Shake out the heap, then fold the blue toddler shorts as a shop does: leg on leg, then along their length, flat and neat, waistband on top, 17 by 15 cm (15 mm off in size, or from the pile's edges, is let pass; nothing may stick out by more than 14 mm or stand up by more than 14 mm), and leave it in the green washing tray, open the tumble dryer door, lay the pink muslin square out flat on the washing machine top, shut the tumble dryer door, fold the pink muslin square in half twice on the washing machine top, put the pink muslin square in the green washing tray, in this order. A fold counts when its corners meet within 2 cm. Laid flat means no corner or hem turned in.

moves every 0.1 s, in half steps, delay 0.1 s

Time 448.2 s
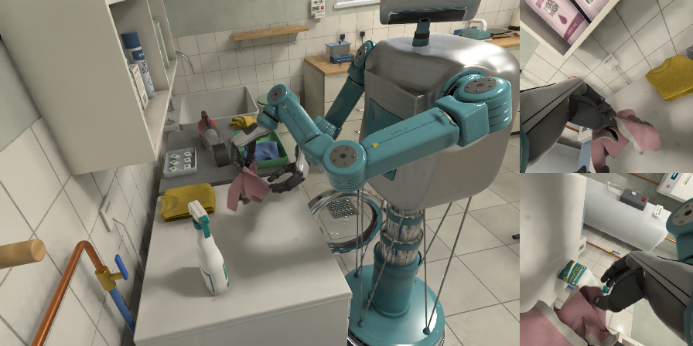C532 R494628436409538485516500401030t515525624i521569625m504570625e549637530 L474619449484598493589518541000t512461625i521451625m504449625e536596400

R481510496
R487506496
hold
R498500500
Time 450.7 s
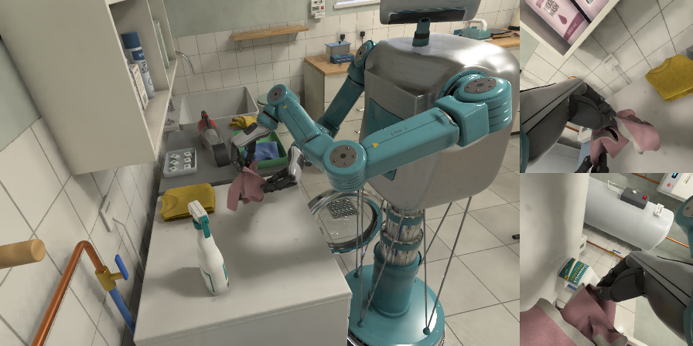C532 R490630435409537484517500401000t514538626i522550625m504550626e548636530 L474619449484598493589518541000t512461625i521451625m504449625e536596400

Rt505537481i497478488m501486492
Ri496479489
hold
Rt506533483m501487493
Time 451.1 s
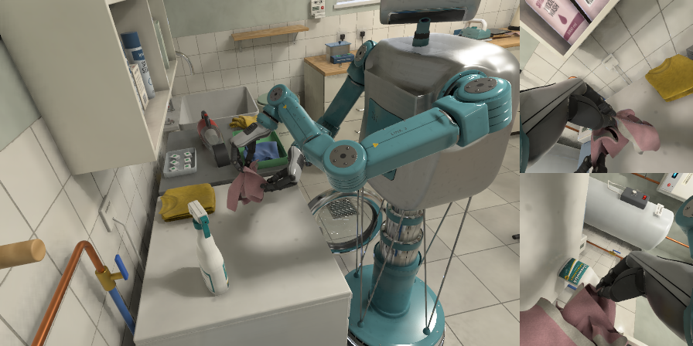C532 R490630435409537484517500401000t513542625i522547624m505549626e547636530 L474619449484598493589518541000t512461625i521451625m504449625e536596400

hold
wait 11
Lt506469486i498517492m501507496
Lt504490495i500498499m500493500
Lt503517500i500478502m500481501
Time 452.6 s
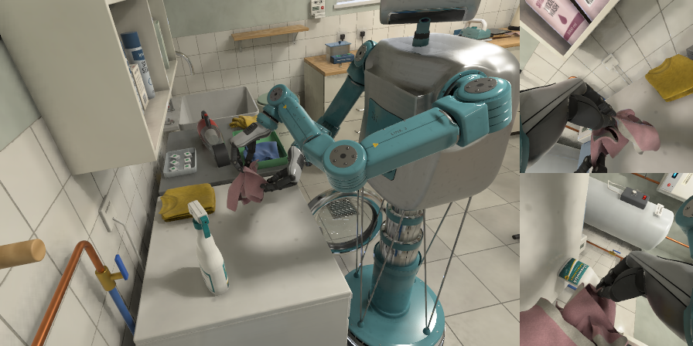C532 R490630435409537484517500401000t513542625i522547624m504548626e548636530 L474619449484598493589518541000t512461625i521451625m504448625e536596400

Lt503525500i500473501m500477501
Lt502530500i499475499m501481500
Lt500516500i500485499m501487500
Lt500505499i500494499
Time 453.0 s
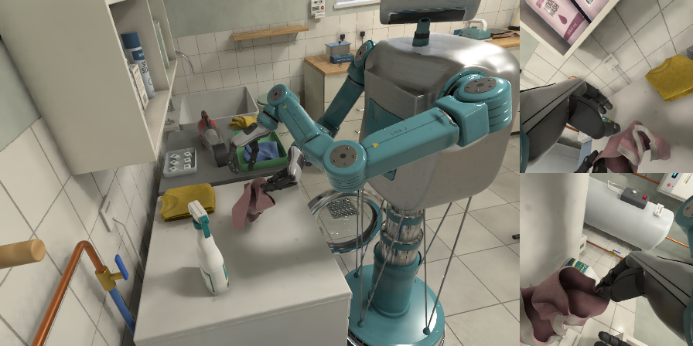C532 R490630435409537484517500401000t513542625i522547624m504548626e548636530 L474619449484598493589518541044t515484625i521425626m504425625e536596400

Lm500497500
Lt500499500
hold
hold
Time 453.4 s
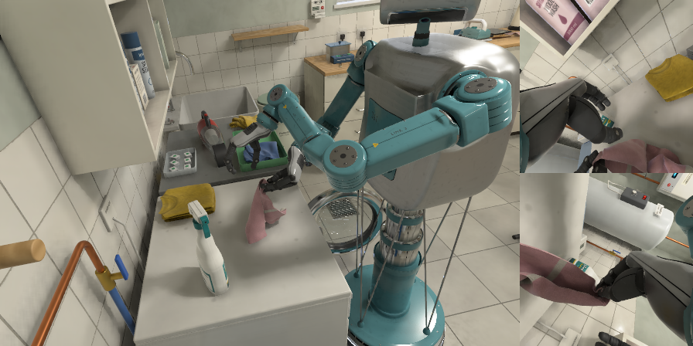C532 R490630435409537484517500401000t513542625i522547624m504548626e548636530 L474619449484598493589518541050t515486624i521421625m504421625e536596400

hold
hold
hold
hold
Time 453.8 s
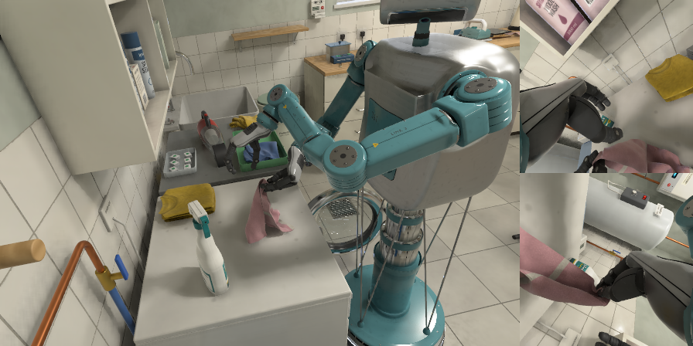C532 R490630435409537484517500401000t513542625i522547624m504548626e548636530 L474619449484598493589518541050t515486624i521421625m504421625e536596400

hold
hold
hold
hold
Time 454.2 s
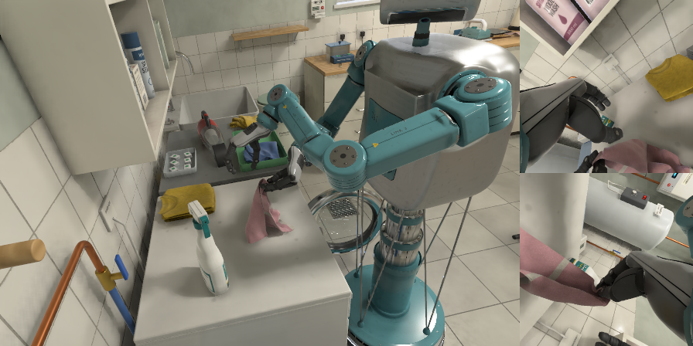C532 R490630435409537484517500401000t513542625i522547624m504548626e548636530 L474619449484598493589518541050t515486624i521421625m504421625e536596400

hold
R502502500 L496490499500504500500t500498500i500501500
R502504500 L493478495500508500500t500491499i500505499m500503499
R504506501 L492464487498514502500t500498500i500501500m500501500
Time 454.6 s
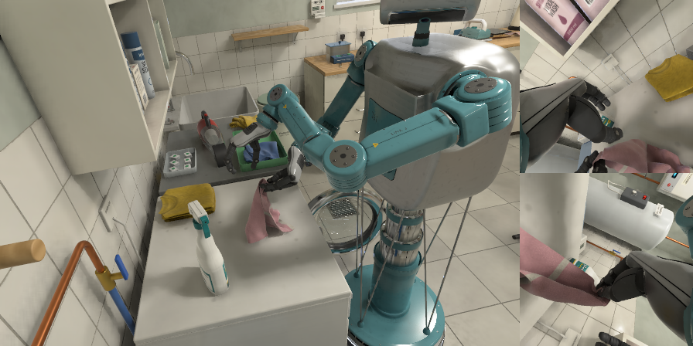C532 R490630435409537484517500401000t513542625i522547624m504548626e548636530 L473618449484598493590518539049t515485624i521421625m504421625e536595399

R505506505 L491456479498518502500t500491499i500506500m500504500
R503504510 L493448467500524502500t500502501i500500501m500501501
R504504512500502498500 L498448454500528502500t500502500
R502502512499502494500 L505460447499532504500i500498500e518486423
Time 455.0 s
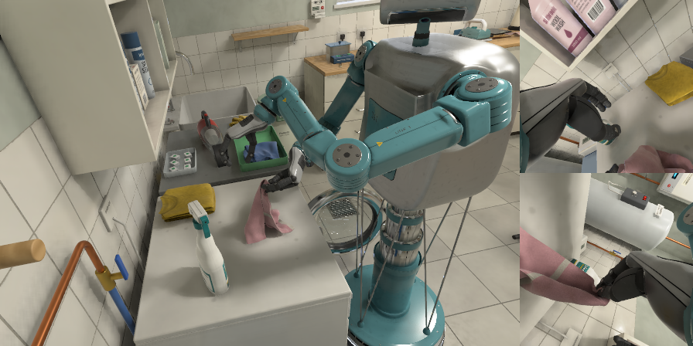C532 R491631437409538484517500401000t513542625i522547624m504548626e549637532 L472608444481598495595519526040t515480624i521425626m504424625e537591390

R500498514499504490500 L509474448499534504500e525492420
R496496517498506486500 L515484446501534504500
R494494517498508482500 L519488443502536502500
R494494519498508482500 L524490436500536502500
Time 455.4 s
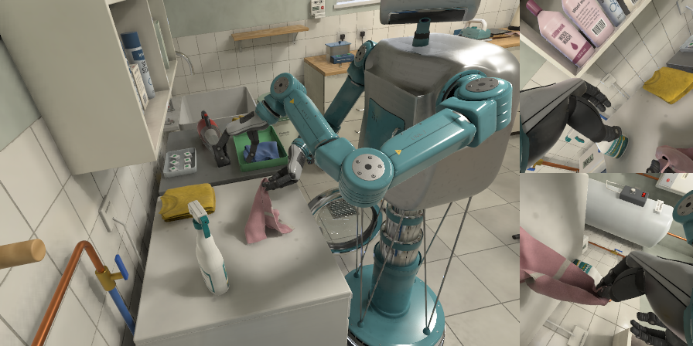C532 R491631440412545487514497401000t513542625i522547624m504548626e548636532 L474603433478597499597522502044t515483624i521424625m504423626e543591373

R495492521498508482500 L525492434500534502500
R495494525498508482500 L527492434500534502500
R493492525496510482500 L528494438500534502500
R493490525496510482500 L527496444500536502500
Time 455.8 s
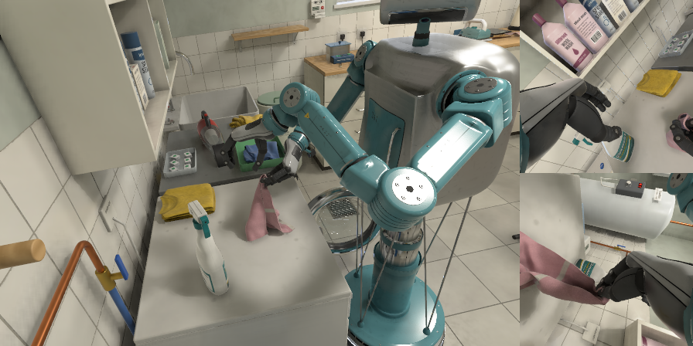C532 R490630445418556490507494400000t513542625i522547624m504549626e547635533 L479601419476597505594524477044t515483624i521424625m504423626e555591357

R493488525495510480500 L526500452502534502500
R493490523491512479500 L521502463503528504500
R493490521485516480500 L517504476503522504500
R495488521483520480500e503504495 L516510482505518503500
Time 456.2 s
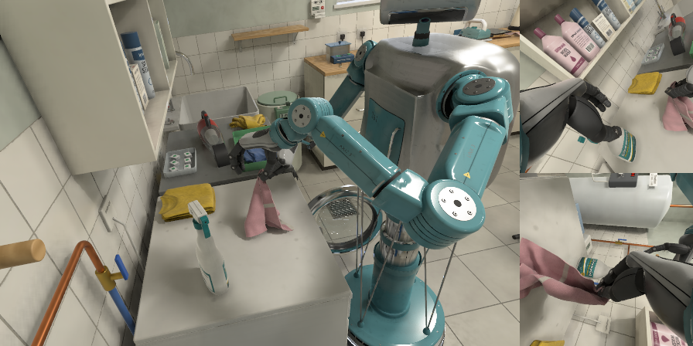C532 R489628450426566493498488401000t513542624i522547624m504549626e547635533 L484601411476596512586527457044t515483624i521424625m504423626e565592349

R493484521481522478500e494498503 L516512482505518503500
R493480519481522478500e494496501 L518518481505516505500
R493480521481522480500e499498494 L518520483505516505500
R493480521481522480500e494496499 L518524485503516504500
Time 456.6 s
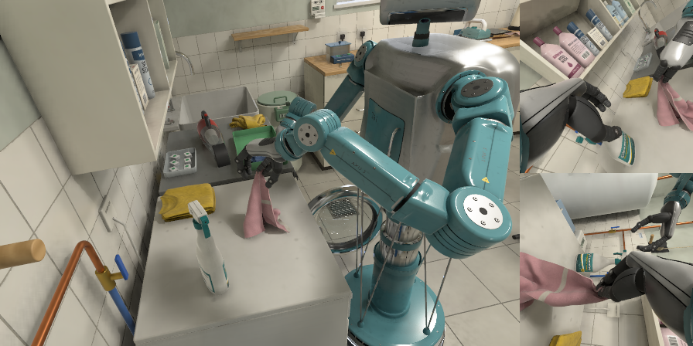C532 R488625454436576494480476405000t513543624i522547624m504549626e546635533 L488604407474595518579531447044t515483624i521424625m504423626e573593345

R491478521481522478500e487492506 L516526486503516504500
R489476524481520478500e488492502 L516528486505516503500
R493476521481520480500e493496495 L516530488505518505500
R493476519481522480500e490494497 L517530492505518505500
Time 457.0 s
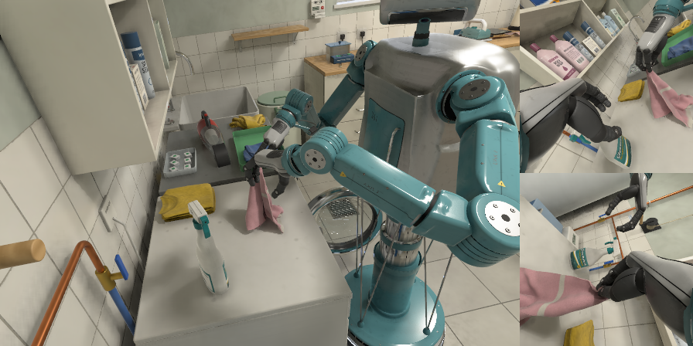C532 R486621459447584492462468413000t513543624i522547624m504549626e544634533 L491609404474594523571535439044t515483624i521424625m504423626e579595342

R493476519481522478500e482488504 L515528492503516504500
R491478519481520478500e486490500 L511528494503516504500
R493478519481520480500e493496493 L510528497505516503500e514506498
R494478517480522485500e496498499 L510526499505514503500
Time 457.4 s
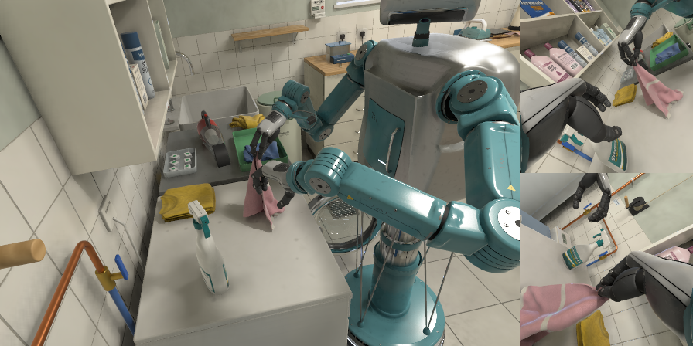C532 R485616463459590487444464425000t513543624i522547625m504549627e541632532 L494615403474592529562539432044t515483624i521424625m504423626e583597342

R496480515476524489500e499498508 L510524499505510503500
R496480515475524493500e507504507 L508524503503508504500
R496480515475524495500e514510498 L508524503502508502500
R496480515475524495500e512508500 L509524505504508501500
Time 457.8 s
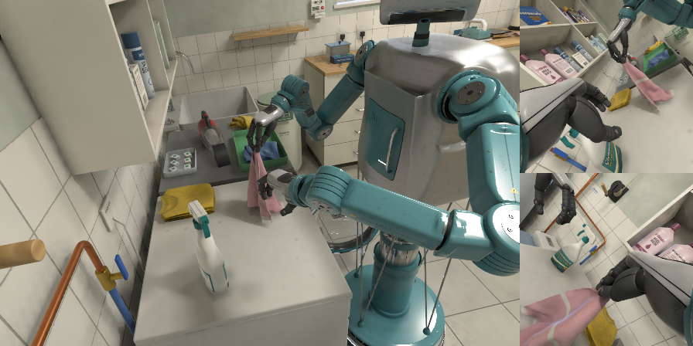C532 R484612466463590478430457443000t513544624i522547625m504549627e542632533 L496620404473591533555542428044t515483624i521424625m504423626e585599342

R496482513475526495500e507504505 L507524505504506501500
R496482513475526495500e506504501 L505524507502506502500
R498482512475524495500e506504501 L505524507502506502500
R498480512475524495500e502502502 L505524507505508503500
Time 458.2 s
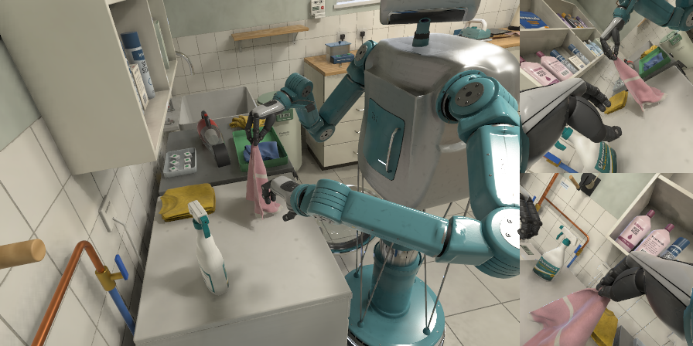C532 R484608468461587469420451465000t513544624i522547625m504549627e544633534 L498625405474589537551545427044t515483624i521424625m504423626e586602343

R497480510475524495500t506531484e503502495 L505524509505508503500
R497480510475524495500e501502494 L506526513502508502500
R497480510477524495500e499500496 L504526514502506502500
R499482508479522497500e499500492 L502524514502506502500
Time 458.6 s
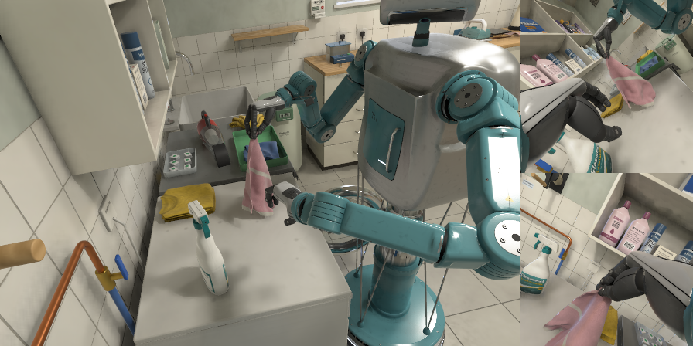C532 R483603470458582460414450488000t513544624i522548625m504548626e544634533 L499630407475588540546548425044t515483624i521424625m504423626e586606345

R499484504481520496500e497498494 L502518512502506502500
R500490502485514496500e494496499 L501514510502504502500
R499492504490510497500e493496505 L499510508
R498496502494506499500e496498503
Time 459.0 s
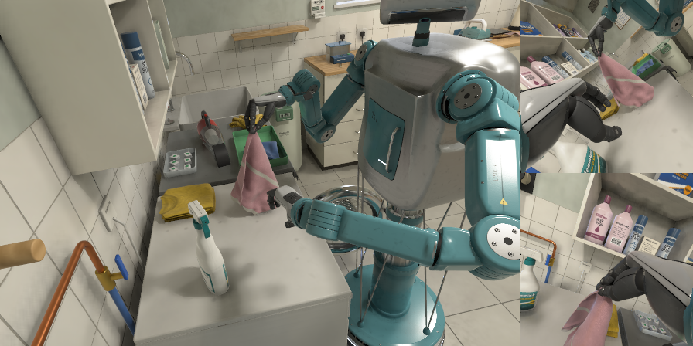C532 R483600471455578456412452505000t514544624i522548625m503549627e543633533 L499634410475587543543550425044t515483624i521424625m504423626e586609346

R500496500
hold
hold
hold
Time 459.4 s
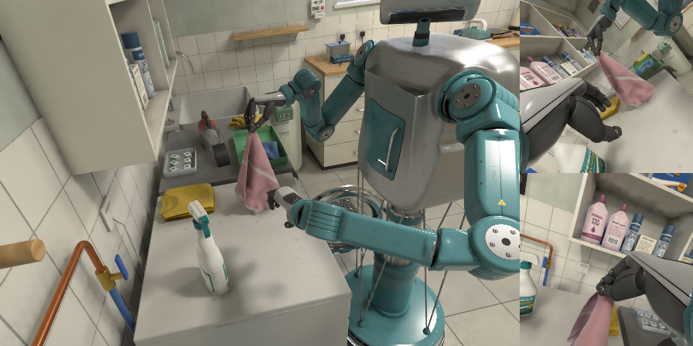C532 R483600471454577455413452508000t513544624i522548625m503549627e543633533 L499634410475587543543550425044t515483624i521424625m504423626e586609346

hold
hold
hold
hold
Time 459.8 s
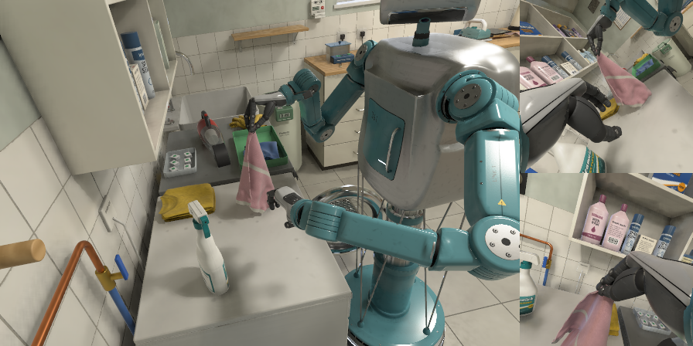C532 R483600471454577455412452508000t513544624i522548625m503549627e543633533 L499634410475587543543550425044t515483624i521424625m504423626e586609346

hold
hold
hold
hold
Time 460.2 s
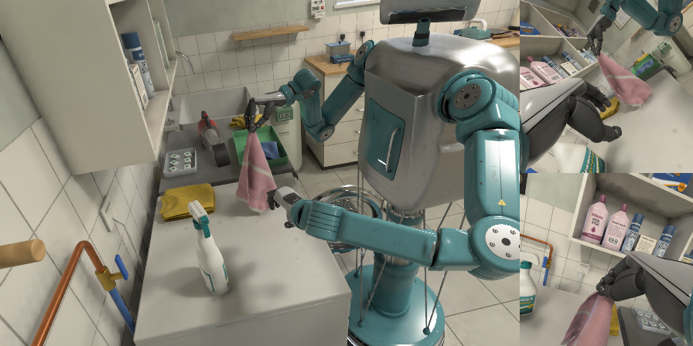C532 R483600471454577455412452508000t513544624i522548625m503549627e543633533 L499634410475587543543550425044t515483624i521424625m504423626e586609346

hold
hold
hold
hold
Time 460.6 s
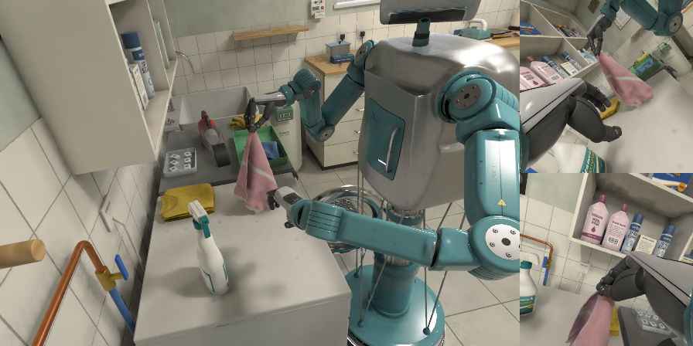C532 R483600471454577455412452508000t513544624i522548625m503549627e543633533 L499634410475587543543550425044t515483624i521424625m504423626e586609346

hold
hold
hold
hold
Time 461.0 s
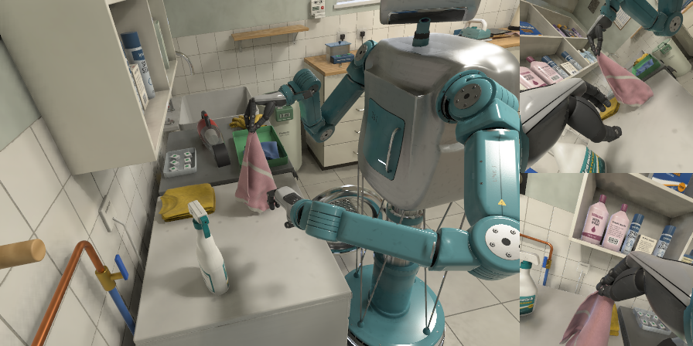C532 R483600471454577455412452508000t513544624i522548625m503549627e543633533 L499634410475587543543550425044t515483624i521424625m504423626e586609346

hold
hold
hold
hold
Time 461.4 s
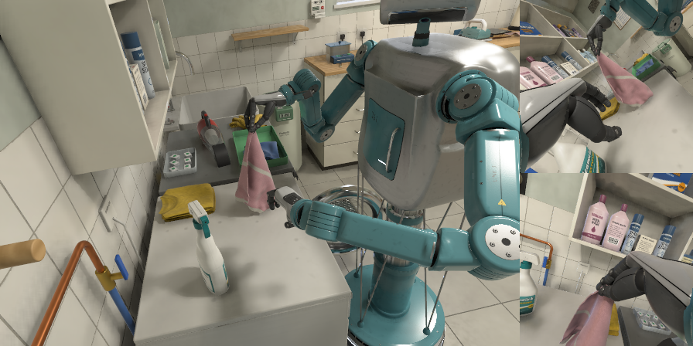C532 R483600471454577455412452508000t513544624i522548625m503549627e543633533 L499634410475587543543550425044t515483624i521424625m504423626e586609346

hold
hold
hold
hold
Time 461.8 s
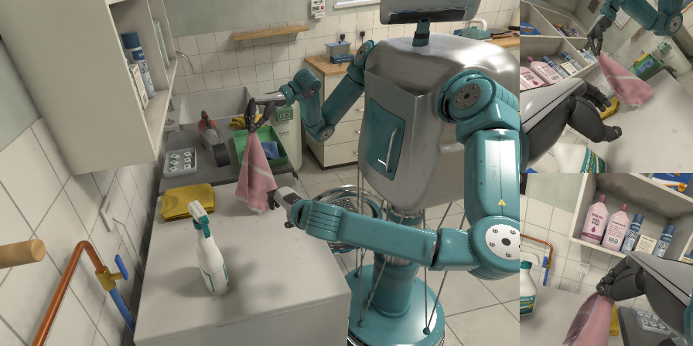C532 R483600471454577455412452508000t513544624i522548625m503549627e543633533 L499634410475587543543550425044t515483624i521424625m504423626e586609346

hold
hold
hold
hold
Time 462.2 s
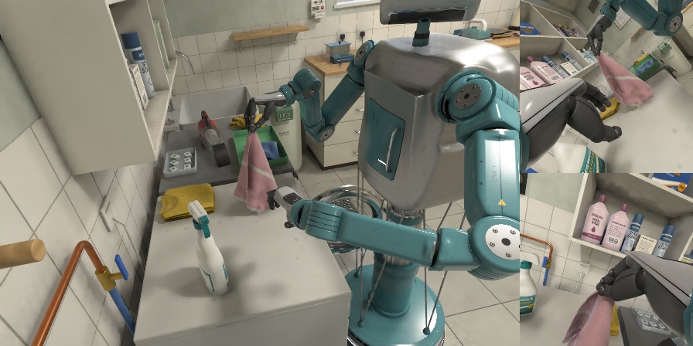C532 R483600471454577455412452508000t513544624i522548625m503549627e543633533 L499634410475587543543550425044t515483624i521424625m504423626e586609346

hold
hold
hold
hold
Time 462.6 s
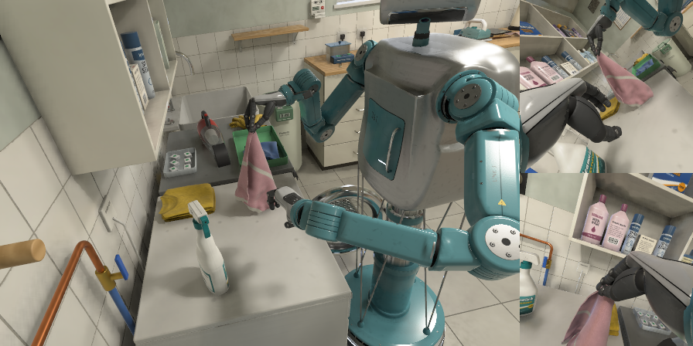C532 R483600471454577455412452508000t513544624i522548625m503549627e543633533 L499634410475587543543550425044t515483624i521424625m504423626e586609346

hold
hold
hold
hold
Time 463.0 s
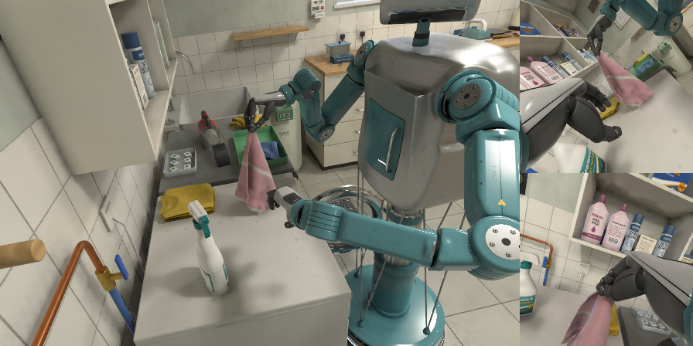C532 R483600471454577455412452508000t513544624i522548625m503549627e543633533 L499634410475587543543550425044t515483624i521424625m504423626e586609346

hold
hold
hold
hold
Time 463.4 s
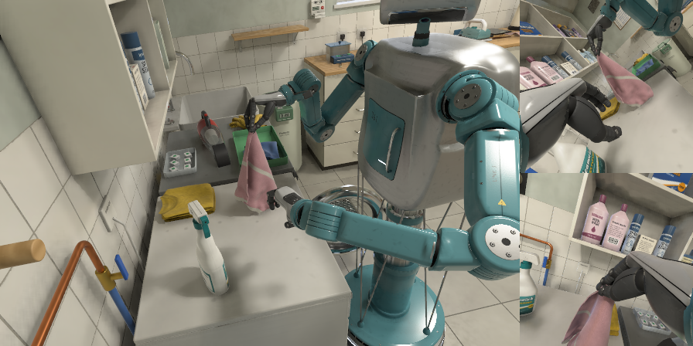C532 R483600471454577455412452508000t513544624i522548625m503549627e543633533 L499634410475587543543550425044t515483624i521424625m504423626e586609346

hold
L500502502504498497500t500503500i500497500m500498500
L498504502505494495500m500497500
L495506505507488493500
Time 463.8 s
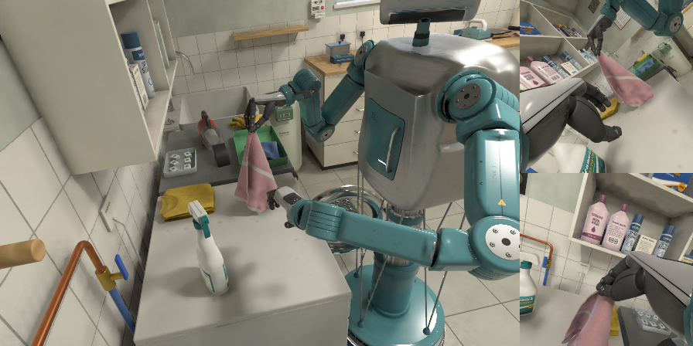C532 R483600471454577455412452508000t513544624i522548625m503549627e543633533 L499635410475586544545550426046t515484624i521422625m504423626e586609346

L493508509509484491500
L493510511513480488500
L493510511514478486500
L492510513516476484500
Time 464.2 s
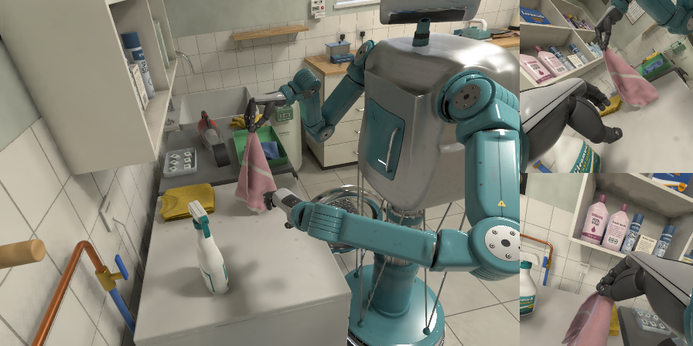C532 R483600471454577455412452508000t513544624i522548625m503549627e543633533 L498636412476585547557552436050t515485624i521421625m504421626e587610347

L492510513514476486500
L490510514514476486500
L490512514514476486500
L490510515514476486500
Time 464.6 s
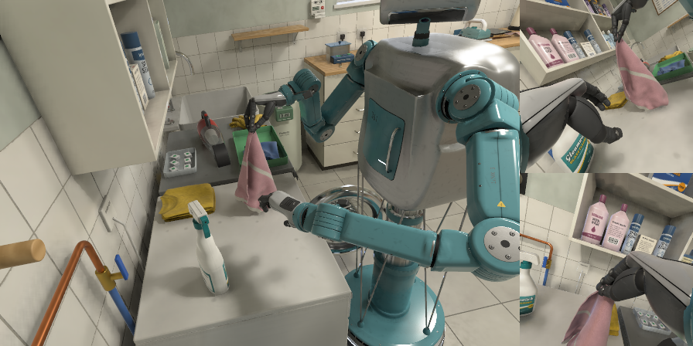C532 R483600471454577455412452508000t513544624i522548625m503549627e543633533 L496639415477582552573550453050t515485624i521421625m504420626e587610347

L490512515514476486500
L490510515516476484500
L492510517516476484500
L490510517514476486500
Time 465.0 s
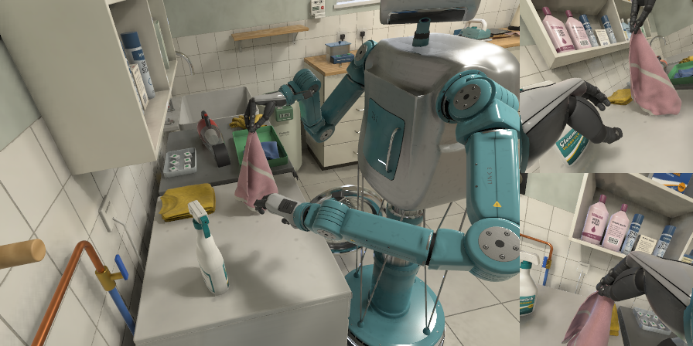C532 R483600471454577455412452508000t513544624i522548625m503549627e543633533 L494641419476579557584546472050t515485624i521421625m504420626e587612348

L490510517514476486500
L490512517516476486500
L488512516516474486500
L486512516518478487500
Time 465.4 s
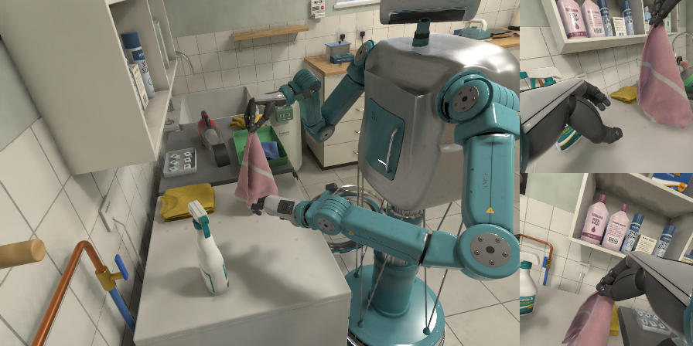C532 R483600471454577455412452508000t513544624i522548625m503549627e543633533 L491643423474575561592538492050t515485624i521421625m504420626e588622355

L486512518523482489500
L487514520525484491500
L485516524527484492500
L485514524527486494500
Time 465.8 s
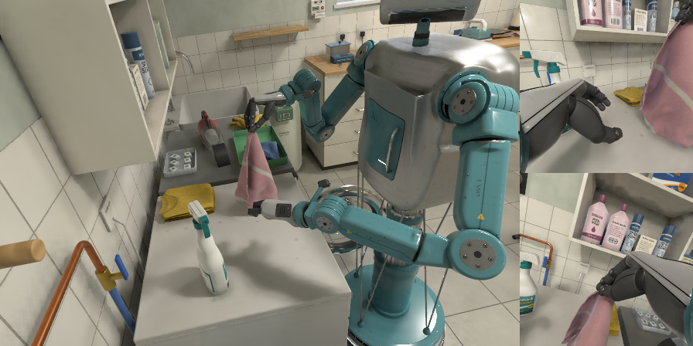C532 R483600471454577455412452508000t513544624i522548625m503549627e543633533 L488645427471566569595531510050t515485624i521421625m504420626e589630364

L485514524527486492500
L483514524527486492500
L483514526527486492500
L483514526525484495500
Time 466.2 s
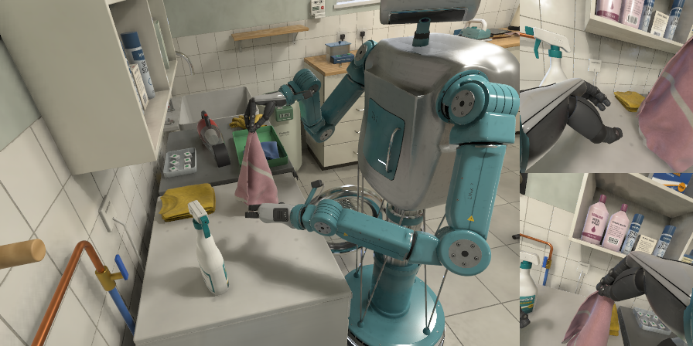C532 R483600471454577455412452508000t513544624i522548625m503549627e543633533 L485648432467553578594522525050t515485624i521421625m504420626e590636374

L483514526527484494500
L482514529527486492500
L482516529527486492500
L483514526523486493500
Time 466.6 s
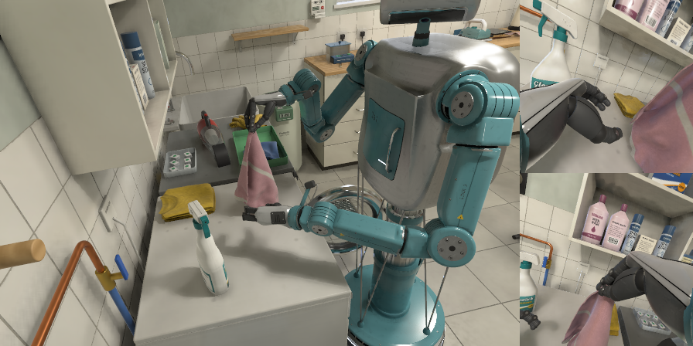C532 R483600471454577455412452508000t513544624i522548625m503549627e543633533 L481650438461539584592511538050t515485624i521421625m504420626e591642386

L485510524522488495500
L489508520516492496500
L492506513512494496500
hold
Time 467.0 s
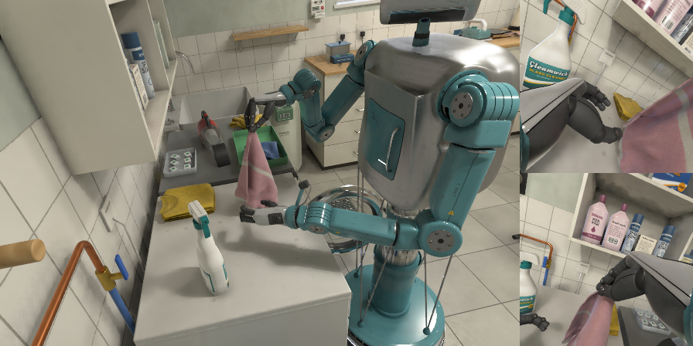C532 R483600471454577455412452508000t513544624i522548625m503549627e543633533 L478652443456528585589501545050t515485624i521421625m504420626e590644395

hold
hold
Le496498486
Le489492467
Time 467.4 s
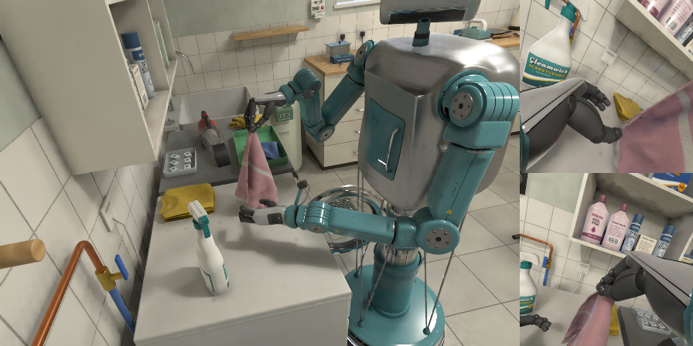C532 R483600471454577455412452508000t513544624i522548625m503549627e543633533 L478652444456527585589500546050t515485624i521421625m504420626e590644394

Le486486455
Le484484456
L500502500e484482460
L500502500e483482464
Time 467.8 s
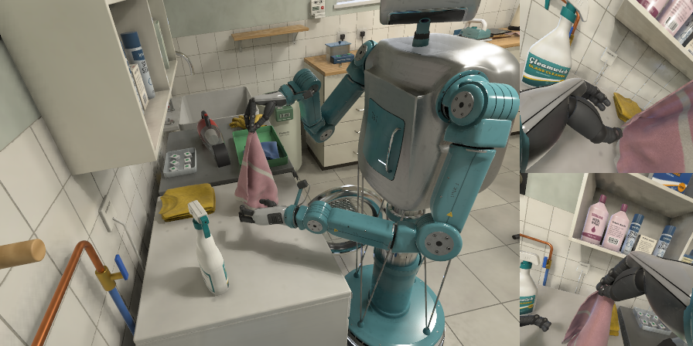C532 R483600471454577455412452508000t513544624i522548625m503549627e543633533 L478652444455527585589500546050t515485624i521421625m504420626e587641386

Le483482466
Le484484468
Le484482470
Le482480472
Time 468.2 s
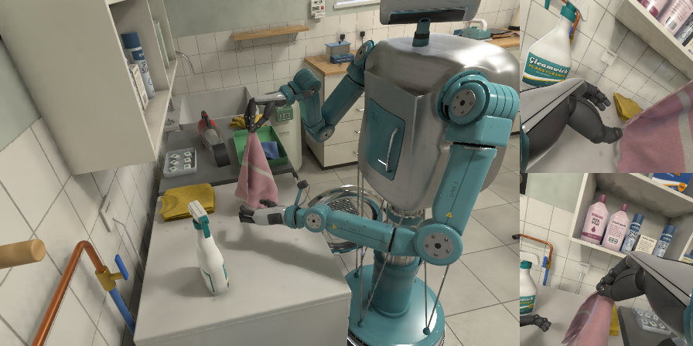C532 R483600471454577455412452508000t513544624i522548625m503549627e543633533 L478652444455527585589500546050t515485624i521421625m504420626e584637379

Le482480472
Lt500498500i500501500m500502499e480480472
L500500502500498500500t500493500i500507500m500507499e488488485
L501498504502494500500t500488500i500512500m500512500e498500502
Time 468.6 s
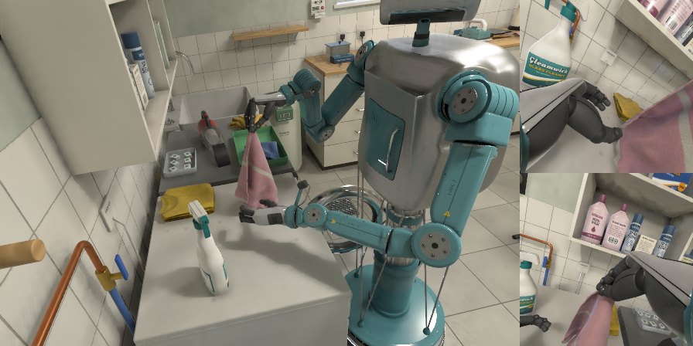C532 R482600471454577455412452508000t513544624i522548625m503549627e543633533 L477652444455527585588501547046t515484624i521422625m504423625e581634375

L501500510502490500500t500494500i500503500m500501500
L500502514502486500500t500501500i500501500m500500501
L499502520502484502500t500499500i500503500m500503500
L499500520502480502500t500497500m500505500
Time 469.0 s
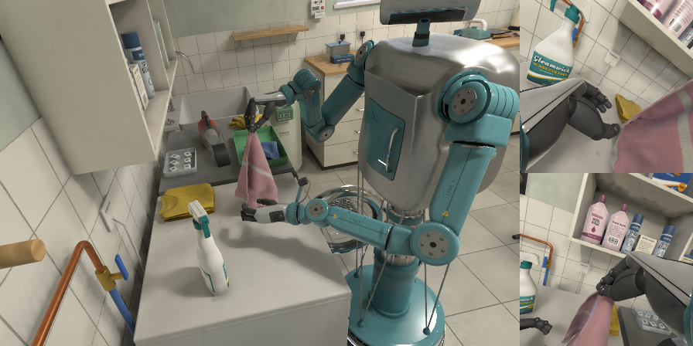C532 R483600471454577455412452508000t513544624i522548625m503549627e543633533 L477652446447526581584500554036t515479624i521428626m504427626e583638381

L499502522502478502500m500505500
L499504522502478502500t501495499i500504499m500502499e519524564
L497504523500482500500t501485496i500511497m500506498e509516553
L493504525500488500500t500499500i500499500m500501500e502510546
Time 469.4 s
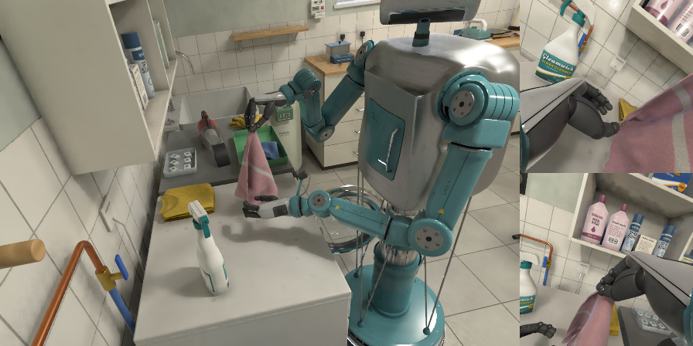C532 R483600471454577455412452508000t513544624i522548625m503549627e543633533 L476652451436525573575500566022t516471623i521436624m504433625e587643394

L487506526t500497500i500502500m500502500e493504541
L481508525t499507502i500494501m500498501e486500534
L479506521e483498526
L482508517t500504501i500497501e483498523
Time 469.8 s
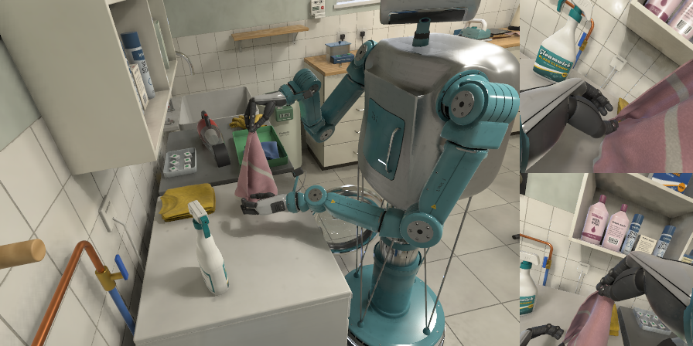C532 R483600471454577455412452508000t513544624i522548625m503549627e543633533 L473654456434524571574500568023t515472624i521434625m504434625e584643401

L485506512e486496516
L489504510e490498514
L493502505e493498507
Le496500503
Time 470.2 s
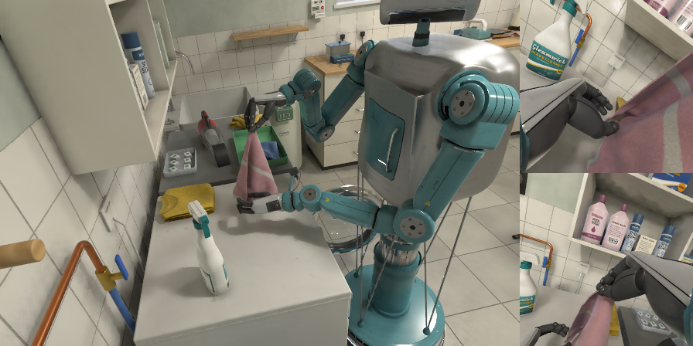C532 R483600471454577455412452508000t513544624i522548625m503549627e543633533 L470655458434524571574500568026t515474624i521433626m504433625e582643404

hold
hold
hold
hold
